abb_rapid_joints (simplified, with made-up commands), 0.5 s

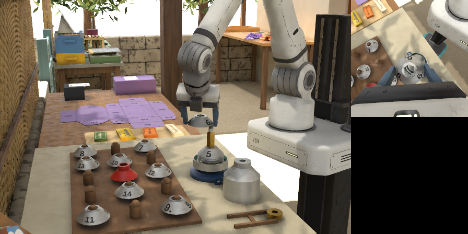R joints -9 21 118 -18 67 -24, 428 -5 165, -34 -35 -87, -70 71 -1, 76. Torso joints 509. Camera 1128 961 511, -52 -81 -27, -84 54 -1
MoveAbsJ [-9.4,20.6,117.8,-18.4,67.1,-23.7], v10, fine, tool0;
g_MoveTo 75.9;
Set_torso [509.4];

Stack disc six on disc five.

MoveAbsJ [-9.5,18.7,124.2,-16.7,63.7,-19.7], v100, fine, tool0;
g_MoveTo 65.7;
